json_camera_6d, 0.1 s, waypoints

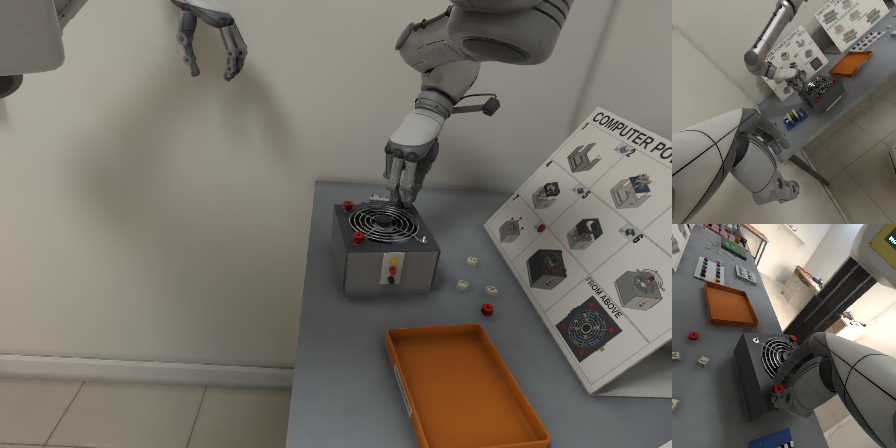R 125 -47 743, -9 88 47, -63 31 -71, 12, tips 16 35 135, 26 63 135, 7 63 136, -11 47 60. L -235 -290 800, -6 86 50, -99 -10 5, 49, tips 13 -18 134, 25 -84 135, 6 -84 135, -11 -84 131. Base. Camera 438, 7 -86 -50
{"right": {"position": [0.125, -0.047, 0.743], "rotation": [0.768, 0.365, -0.526, -0.634, 0.313, -0.708], "gripper": 0.012, "thumb": [0.016, 0.035, 0.135], "index": [0.026, 0.063, 0.135], "middle": [0.007, 0.063, 0.136], "ring": [-0.011, 0.047, 0.060]}, "left": {"position": [-0.235, -0.290, 0.800], "rotation": [-0.096, 0.493, -0.865, -0.993, -0.103, 0.052], "gripper": 0.049, "thumb": [0.013, -0.018, 0.134], "index": [0.025, -0.084, 0.135], "middle": [0.006, -0.084, 0.135], "ring": [-0.011, -0.084, 0.131]}, "base": [0.000, 0.000, 0.000]}

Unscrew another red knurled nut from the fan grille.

{"right": {"position": [0.125, -0.046, 0.742], "rotation": [0.214, 0.506, -0.836, -0.970, 0.010, -0.242], "gripper": 0.015, "thumb": [0.016, 0.033, 0.134], "index": [0.026, 0.067, 0.135], "middle": [0.007, 0.067, 0.136], "ring": [-0.011, 0.047, 0.060]}, "left": {"position": [-0.234, -0.290, 0.800], "rotation": [-0.081, 0.497, -0.864, -0.995, -0.095, 0.038], "gripper": 0.049, "thumb": [0.013, -0.018, 0.134], "index": [0.025, -0.084, 0.135], "middle": [0.007, -0.084, 0.135], "ring": [-0.011, -0.084, 0.131]}, "base": [0.001, 0.000, 0.001]}
